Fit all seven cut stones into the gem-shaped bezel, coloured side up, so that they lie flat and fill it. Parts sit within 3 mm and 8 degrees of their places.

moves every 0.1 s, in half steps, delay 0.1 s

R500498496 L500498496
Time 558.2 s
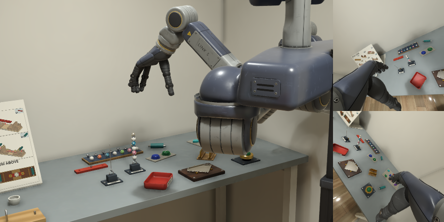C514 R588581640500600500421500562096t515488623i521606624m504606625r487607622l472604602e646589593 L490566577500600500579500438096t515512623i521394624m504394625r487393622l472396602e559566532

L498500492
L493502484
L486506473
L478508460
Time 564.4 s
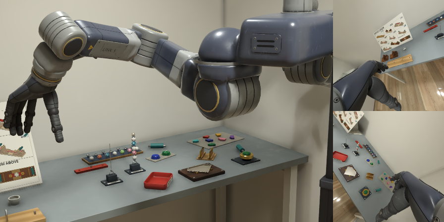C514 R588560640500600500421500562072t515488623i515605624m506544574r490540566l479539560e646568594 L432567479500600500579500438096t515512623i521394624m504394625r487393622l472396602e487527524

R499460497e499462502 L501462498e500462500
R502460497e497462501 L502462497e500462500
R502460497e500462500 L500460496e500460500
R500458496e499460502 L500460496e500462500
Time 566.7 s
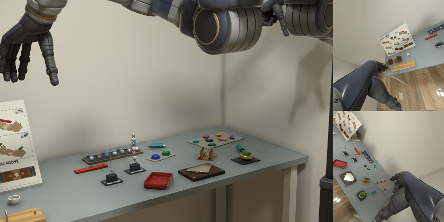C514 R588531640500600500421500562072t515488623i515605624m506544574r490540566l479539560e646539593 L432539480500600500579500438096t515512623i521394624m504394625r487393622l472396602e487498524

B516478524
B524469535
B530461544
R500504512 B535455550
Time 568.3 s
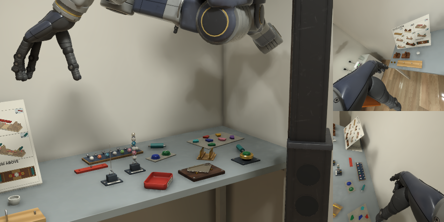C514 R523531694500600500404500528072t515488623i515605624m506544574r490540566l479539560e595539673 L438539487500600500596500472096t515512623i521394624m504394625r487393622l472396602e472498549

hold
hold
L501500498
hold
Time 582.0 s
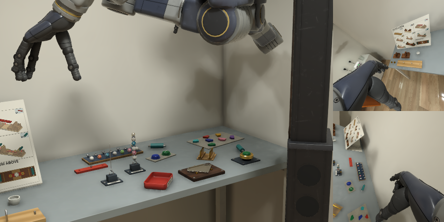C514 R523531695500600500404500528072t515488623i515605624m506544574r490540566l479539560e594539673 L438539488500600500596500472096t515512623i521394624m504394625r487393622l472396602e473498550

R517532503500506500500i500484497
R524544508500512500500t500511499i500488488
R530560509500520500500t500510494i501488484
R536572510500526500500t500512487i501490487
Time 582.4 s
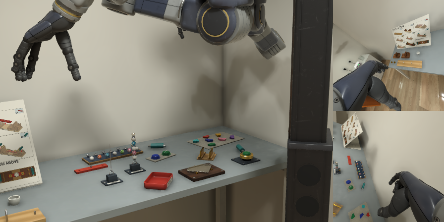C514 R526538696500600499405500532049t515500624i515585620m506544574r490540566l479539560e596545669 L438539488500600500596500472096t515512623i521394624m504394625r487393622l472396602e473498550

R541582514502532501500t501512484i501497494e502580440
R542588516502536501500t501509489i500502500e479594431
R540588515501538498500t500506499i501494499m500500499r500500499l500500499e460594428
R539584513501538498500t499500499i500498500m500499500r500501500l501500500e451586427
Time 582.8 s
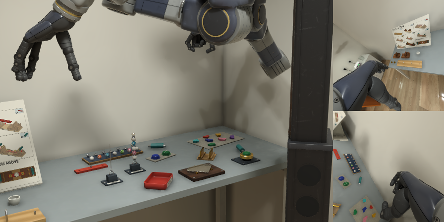C514 R535556700499600500415500553030t516515609i516577608m506544574r490540566l479539560e597563655 L438539488500600500596500472096t515512623i521394624m504394625r487393622l472396602e473498550

R539582513501538498500t499503498i500496499l501500500e447576425
R538580514501538498500t501511494i501492497m500500497r500501498l500500498e439564424
R535578515501538498500t500500499i500501500m500501500r500499500l500500501e430554424
R537578513500538500500t500498500i499504501m500500501r500499501l500500501e429544425
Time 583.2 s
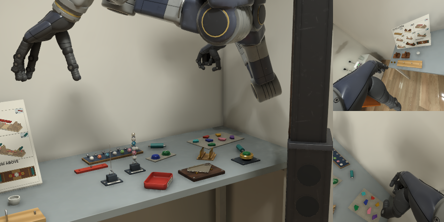C514 R543575703500600500435500576022t516521607i517572607m506543574r490541565l479539559e585580639 L438539488500600500596500472096t515512623i521394624m504394625r487393622l472396602e473498550

R538580514500538500500m500500502e435536430
R538580514501538498500t500498500e444526435
R537580516501538498500e452518440
R537582516501540498500e462510448
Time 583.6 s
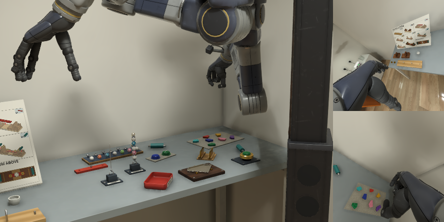C514 R551593707499600499459500591026t516519607i516575608m506544574r490540566l479539560e571588623 L438539488500600500596500472096t515512623i521394624m504394625r487393622l472396602e473498550

R538584514501540498500
R537586516503538499500
R539588517503538499500
R541590518502538501500
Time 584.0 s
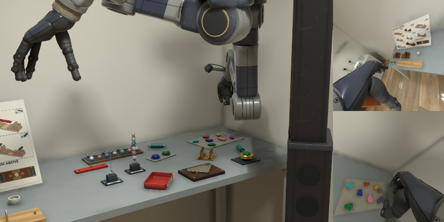C514 R559612710500600499488501599026t516518607i516576608m506544574r490540566l479539560e565589613 L438539488500600500596500472096t515512623i521394624m504394625r487393622l472396602e473498550

R536586518502534501500
R529578513503528499500
R523562512503518499500
R518546509500510500500
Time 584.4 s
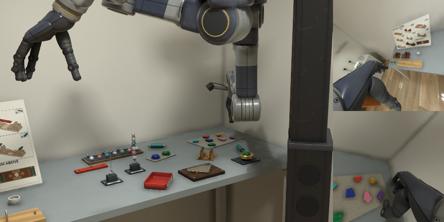C514 R567631713500600500513500599026t516518607i516576608m506544574r490540566l479539560e564589610 L438539488500600500596500472096t515512623i521394624m504394625r487393622l472396602e473498550

R511532505500506500500
R506524501
R503514499
R501508498
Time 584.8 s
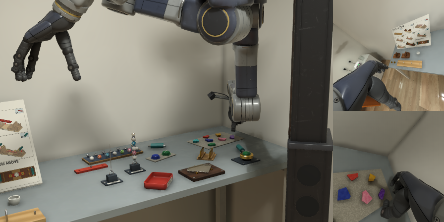C514 R569640715500600500518500598026t516518607i516576608m506544574r490540566l479539560e564589611 L438539488500600500596500472096t515512623i521394624m504394625r487393622l472396602e473498550

R501504498
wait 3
R501500498
hold
hold
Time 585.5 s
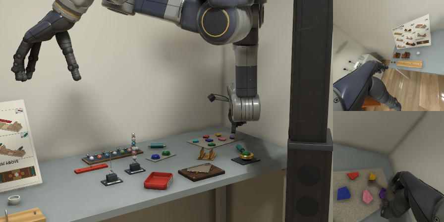C514 R569641715500600500518500598026t516518607i516576608m506544574r490540566l479539560e564589611 L438539488500600500596500472096t515512623i521394624m504394625r487393622l472396602e473498550

hold
hold
R503498499
hold
R504498498
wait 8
R499508502
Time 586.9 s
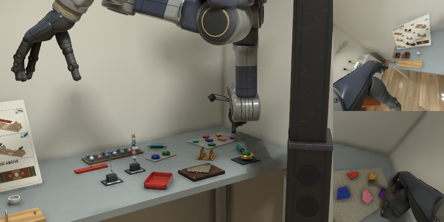C514 R569641715500600500518500598026t516518607i516576608m506544574r490540566l479539560e564589611 L438539488500600500596500472096t515512623i521394624m504394625r487393622l472396602e473498550

R498518503
R501526503
R503528499
R501524498
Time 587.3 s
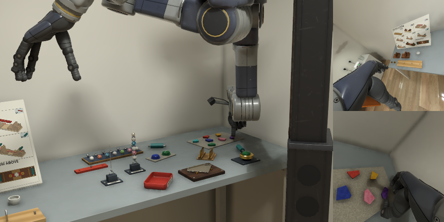C514 R569646715500600500518500598026t516518607i516576608m506544574r490540566l479539560e564589612 L438539488500600500596500472096t515512623i521394624m504394625r487393622l472396602e473498550

R501516498
R503508499
R501504498
hold
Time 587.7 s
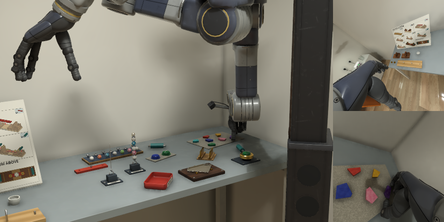C514 R569649715500600500518500598026t516518607i516575607m506544574r490540566l479539560e564589612 L438539488500600500596500472096t515512623i521394624m504394625r487393622l472396602e473498550

R501500498
Rt501504499i501496500
Rt501505499i501495500
hold
Rt500502500i500495500
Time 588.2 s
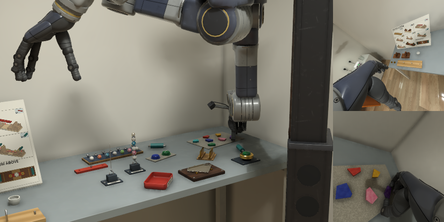C514 R569649715500600500518500598021t517522606i517572607m506544574r490540566l479539560e564589612 L438539488500600500596500472096t515512623i521394624m504394625r487393622l472396602e473498550

Ri500495500
Ri500495500
Rt500499500i500499500r500500499l500500499
Rt500502499i500498499m500500497r500500497l500500497
hold
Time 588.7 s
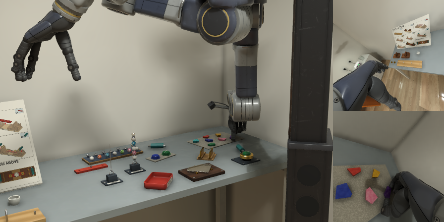C514 R569649715500600500518500598018t517522606i517568608m506544574r490540566l479539560e564589612 L438539488500600500596500472096t515512623i521394624m504394625r487393622l472396602e473498550

R501496498t500504499i500496499m500500497r500500497
R503492499m500500497r500500497l501501498
R503488499i501495499m500500497l501501498
R501486498m500500497r500500497l501501498
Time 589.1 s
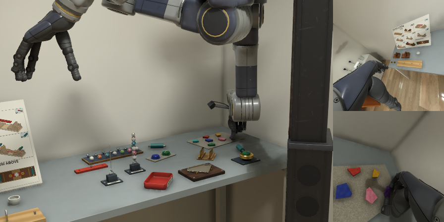C514 R569648715500600500518500598017t517524606i517568608m506544571r490540562l479540557e564589612 L438539488500600500596500472096t515512623i521394624m504394625r487393622l472396602e473498550

R501488498m500500497l500500498
R501492498
Rm500500497r500501498l500500498
hold
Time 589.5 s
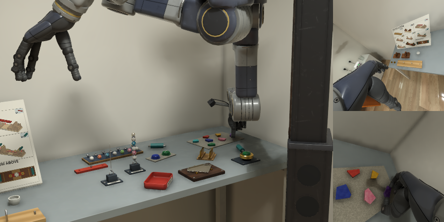C514 R569646715500600500518500598017t517524606i517568608m506544567r490540560l479540554e564589611 L438539488500600500596500472096t515512623i521394624m504394625r487393622l472396602e473498550

hold
R501490498
R501480498m500501499r500502499l500501499
R499468490
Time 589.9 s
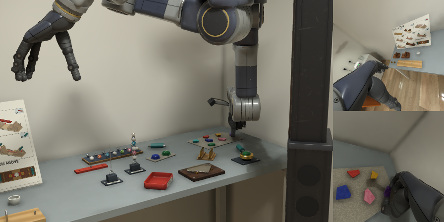C514 R569645715500600500518500598016t517524607i517568608m506544565r490541558l479540553e564589611 L438539488500600500596500472096t515512623i521394624m504394625r487393622l472396602e473498550

R494458480
R486452461
R481452443500502500500
R475456426500504500500
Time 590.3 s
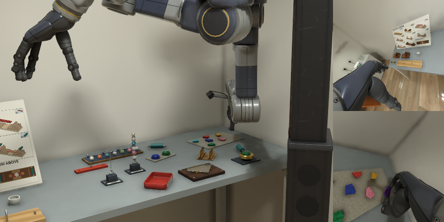C514 R567636709500600500518500598017t517524607i517568608m506545564r490542557l478541552e563589607 L438539488500600500596500472096t515512623i521394624m504394625r487393622l472396602e473498550

R470460416500506500500
R467470409499506502500e484482415
R468478407499504502500
R468484407500504500500
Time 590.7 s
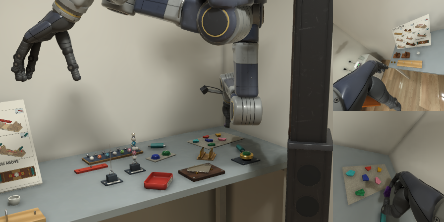C514 R560628690500600500523500597017t517524607i517568608m506545564r490542557l478541552e560587590 L438539487500600500596500472096t515512623i521394624m504394625r487393622l472396602e473498550

R466490406500504500500
R466496406500506500500
R466500406499506502500e486442412
R466506406499504502500
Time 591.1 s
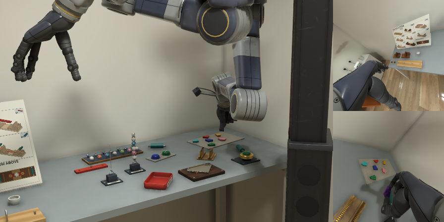C514 R552626670500600501526499596017t517524607i517568608m506545564r490542557l478541552e558577569 L438539487500600500596500472096t515512623i521394624m504394625r487393622l472396602e473498550

R466510406500504500500
R466516406498506499500
R467520409
R467526409500504500500e497428451
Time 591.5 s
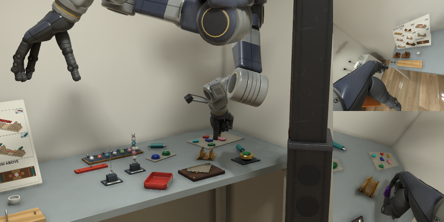C514 R544629649500600500530500595017t517524607i517568608m506545564r490542557l478541552e554561551 L438539487500600500596500472096t515512623i521394624m504394625r487393622l472396602e473498550

R468530412500504500500e531448465
R473532422499504502500e549472481
R479532435e551490494
R486530451500502500500e533500499
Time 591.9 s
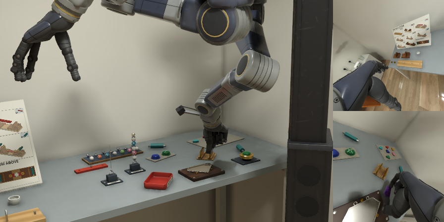C514 R537635630500600500532500595017t517524607i517568608m506545564r490542557l478541552e559549542 L438539487500600500596500472096t515512623i521394624m504394625r487393622l472396602e473498550

R489528465500502500500
R492524479
R497520489
R502514497
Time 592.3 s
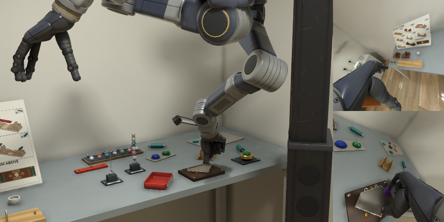C514 R534641623500600500533500594017t517524607i517568608m506545564r490542557l478541552e564549542 L438539487500600500596500472096t515512623i521394624m504394625r487393622l472396602e473498550

R502508501
R502504501
hold
hold
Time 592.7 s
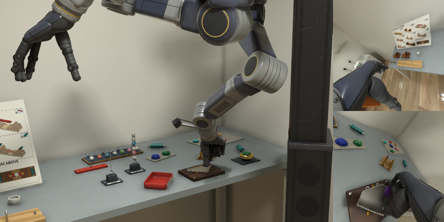C514 R534643623500600500533500594017t517524607i517568608m506545564r490542557l478541552e564550543 L438539487500600500596500472096t515512623i521394624m504394625r487393622l472396602e473498550

R503500502
hold
hold
R502500501
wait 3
R503502499510500495500
R503502499520500494500e504500500
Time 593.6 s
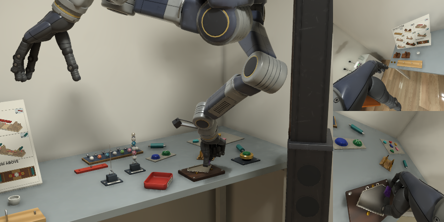C514 R534643623501600501534499594017t517524607i517568608m506545564r490542557l478541552e564550543 L438539487500600500596500472096t515512623i521394624m504394625r487393622l472396602e473498550

R502504501517500496500
R502506501
R502506501500500500500
R501508498
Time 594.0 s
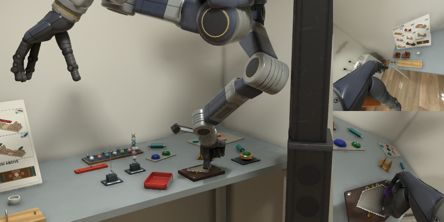C514 R534644624504599511533489594017t517524607i517568608m506545564r490542557l478541552e565551543 L438539487500600500596500472096t515512623i521394624m504394625r487393622l472396602e473498550

R502508501
R502506501t500502499i500496498
Rt500501500i500499500
Rt500499500i500501500
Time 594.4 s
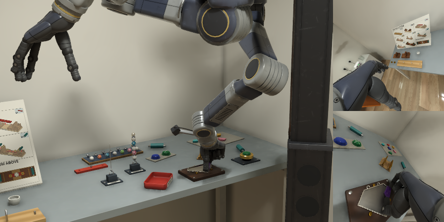C514 R534645623503599510533489594017t517524607i517568608m506545564r490542557l478541552e565551544 L438539487500600500596500472096t515512623i521394624m504394625r487393622l472396602e473498550

Rt500498500i500502500
Rt500496501i500503500
Rt500496500
Ri500503500m500500501
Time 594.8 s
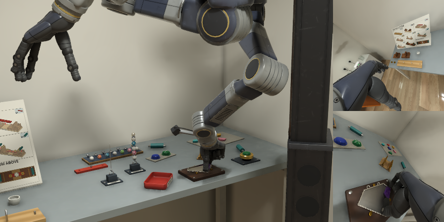C514 R534645623503599510533489594021t517522607i517571608m506545564r490542557l478541552e565552544 L438539487500600500596500472096t515512623i521394624m504394625r487393622l472396602e473498550

Rt499499499
Rt499499499
R503500502
R504500505
R503500507
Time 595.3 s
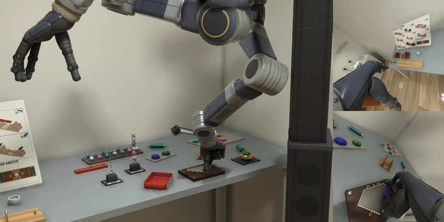C514 R534645624503599510533490594024t516520606i517573608m506545565r490542557l478541552e565551544 L438539487500600500596500472096t515512623i521394624m504394625r487393622l472396602e473498550

R504500505
Rt501501501m500499502r500500502l500499502
Rt500501501m500499505l501498503
Rt500501500m500500506r500498506l501498506
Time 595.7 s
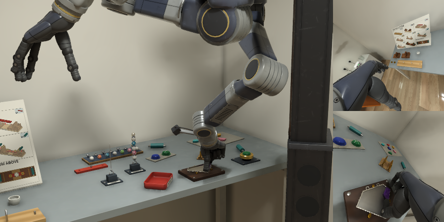C514 R535645624503599510533489594024t517520606i517573608m506544566r490542558l478541553e565552544 L438539487500600500596500472096t515512623i521394624m504394625r487393622l472396602e473498550

R502500501m500500506
Rr500499504
hold
Rr500500501
hold
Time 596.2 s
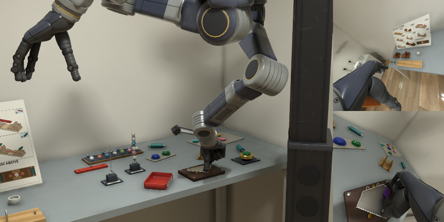C514 R535645624503599510533489594023t516520606i517573608m506544573r491541564l479539558e565552544 L438539487500600500596500472096t515512623i521394624m504394625r487393622l472396602e473498550

R503500502
R502500504
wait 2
Rt500501500
hold
R503496502i500499499m500500501r500500502l500500501
R502488504497500501500t501502500
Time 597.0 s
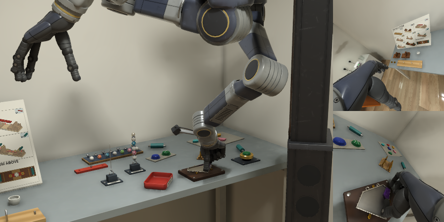C514 R535645624503599510533489594023t516520606i517573608m506544573r491541564l479539558e564552544 L438539487500600500596500472096t515512623i521394624m504394625r487393622l472396602e473498550

R503476511497502501500m500500501l500500501e498494496
R506468525497504501500e498498499
R509462543497506501500e488506504
R512460564497510501500t500504499
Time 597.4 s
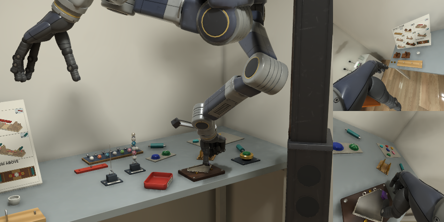C514 R535640627503600508535492593023t517520607i517572607m506544574r491540566l479539559e564551543 L438539487500600500596500472096t515512623i521394624m504394625r487393622l472396602e473498550

R513466581497512501500
R513466593499514502500t500501500
R515470598499516502500t500499500
R516478599497516501500e462576568
